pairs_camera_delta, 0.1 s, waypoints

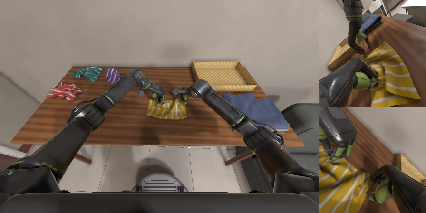R 150 -37 720, 0 62 79, -10 -78 61, 31, tips 15 24 125, 21 69 125, 4 70 125, -12 70 122, -28 72 109. L -6 -31 728, 4 62 78, -100 9 -2, 0, tips 14 -42 124, 23 -53 126, 4 -52 124, -12 -47 121, -28 -49 109. Base. Head 0 52. Camera 1351, 0 -61 -79

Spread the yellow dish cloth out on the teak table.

R: position x=+0 y=+0 z=-1 rotation rx=+0.0 ry=-0.4 rz=-0.8 grip=+1 thumb thumb_x=+0 thumb_y=+0 thumb_z=+0 index index_x=+0 index_y=-1 index_z=+1 middle middle_x=+0 middle_y=+0 middle_z=+0 ring ring_x=-1 ring_y=-1 ring_z=+0 little little_x=+0 little_y=+0 little_z=+0 | L: position x=-1 y=-4 z=-7 rotation rx=-0.1 ry=+0.2 rz=-0.1 thumb thumb_x=+3 thumb_y=-18 thumb_z=-7 index index_x=-2 index_y=+12 index_z=-5 middle middle_x=+0 middle_y=+2 middle_z=-1 ring ring_x=+0 ring_y=-1 ring_z=+0 little little_x=+0 little_y=+0 little_z=+0 | base forward=+0 left=-1 turn_left=+0.0 | head pan=+0.1 tilt=-0.1
